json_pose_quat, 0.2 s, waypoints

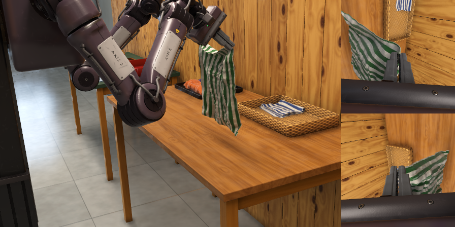R 572 -90 398, 74 -1 -67, -67 0 -74, 2. L 576 144 396, 74 -1 -67, 67 -1 74, 3. Base. Camera -71 -1170 588, 36 88 -30, 92 -39 -6
{"right": {"position": [0.572, -0.090, 0.398], "rotation": [0.285, -0.643, 0.649, -0.289], "gripper": 0.002}, "left": {"position": [0.576, 0.144, 0.396], "rotation": [0.288, 0.651, 0.641, 0.286], "gripper": 0.003}, "base": [0.000, 0.000, 0.000]}

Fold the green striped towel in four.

{"right": {"position": [0.570, -0.089, 0.398], "rotation": [0.285, -0.643, 0.649, -0.290], "gripper": 0.003}, "left": {"position": [0.574, 0.146, 0.397], "rotation": [0.289, 0.651, 0.641, 0.286], "gripper": 0.004}, "base": [-0.001, 0.000, 0.000]}
